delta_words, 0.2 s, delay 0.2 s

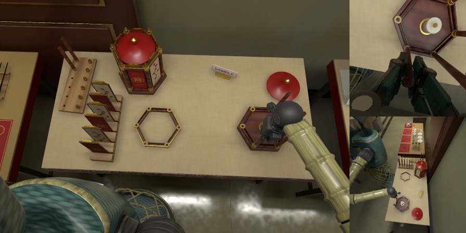R 344 1045 303, 0 100 1, 99 0 -12, 13. Base. Camera 1252, -1 94 34, 100 1 0

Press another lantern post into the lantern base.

R left 1 down 9 close 13 B500500500
